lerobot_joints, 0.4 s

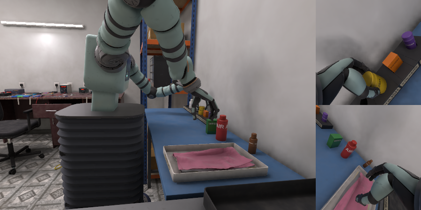R joints 110 94 -126 141 51 -57 107, 402 -289 151, 0 0 -100, 100 1 0, 49, tips 12 9 104, 18 70 105, 4 70 105. L joints 37 31 -16 92 51 -92 51, 589 238 68, 0 1 -100, -100 4 0, 35, tips 13 -13 104, 18 -61 105, 4 -61 105. Torso joints 241. Base. Camera 187 -861 308, 8 98 -19, 100 -8 1
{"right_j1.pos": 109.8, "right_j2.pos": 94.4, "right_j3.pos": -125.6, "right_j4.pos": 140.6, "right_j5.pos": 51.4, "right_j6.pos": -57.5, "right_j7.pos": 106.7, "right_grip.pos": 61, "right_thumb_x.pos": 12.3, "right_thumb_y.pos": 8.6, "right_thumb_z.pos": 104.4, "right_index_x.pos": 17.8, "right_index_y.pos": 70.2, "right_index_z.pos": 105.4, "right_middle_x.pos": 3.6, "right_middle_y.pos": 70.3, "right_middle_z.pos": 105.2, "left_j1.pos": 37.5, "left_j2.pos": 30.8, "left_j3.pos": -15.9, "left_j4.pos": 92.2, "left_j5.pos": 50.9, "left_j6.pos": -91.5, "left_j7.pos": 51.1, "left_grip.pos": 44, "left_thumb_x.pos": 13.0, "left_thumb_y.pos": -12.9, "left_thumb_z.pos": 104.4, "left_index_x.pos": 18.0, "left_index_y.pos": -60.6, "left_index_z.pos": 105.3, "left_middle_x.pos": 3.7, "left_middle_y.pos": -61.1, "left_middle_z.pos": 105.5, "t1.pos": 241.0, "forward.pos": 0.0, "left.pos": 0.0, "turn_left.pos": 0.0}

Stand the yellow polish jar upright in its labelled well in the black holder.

{"right_j1.pos": 109.8, "right_j2.pos": 94.4, "right_j3.pos": -125.6, "right_j4.pos": 140.6, "right_j5.pos": 51.4, "right_j6.pos": -57.5, "right_j7.pos": 106.6, "right_grip.pos": 61, "right_thumb_x.pos": 12.4, "right_thumb_y.pos": 9.1, "right_thumb_z.pos": 104.4, "right_index_x.pos": 17.7, "right_index_y.pos": 70.4, "right_index_z.pos": 105.4, "right_middle_x.pos": 3.6, "right_middle_y.pos": 70.5, "right_middle_z.pos": 105.2, "left_j1.pos": 36.7, "left_j2.pos": 30.5, "left_j3.pos": -16.5, "left_j4.pos": 91.0, "left_j5.pos": 49.3, "left_j6.pos": -89.0, "left_j7.pos": 50.1, "left_grip.pos": 26, "left_thumb_x.pos": 13.5, "left_thumb_y.pos": -26.9, "left_thumb_z.pos": 101.7, "left_index_x.pos": 17.5, "left_index_y.pos": -51.5, "left_index_z.pos": 103.4, "left_middle_x.pos": 3.1, "left_middle_y.pos": -54.9, "left_middle_z.pos": 104.1, "t1.pos": 241.1, "forward.pos": 0.0, "left.pos": 0.1, "turn_left.pos": 0.0}
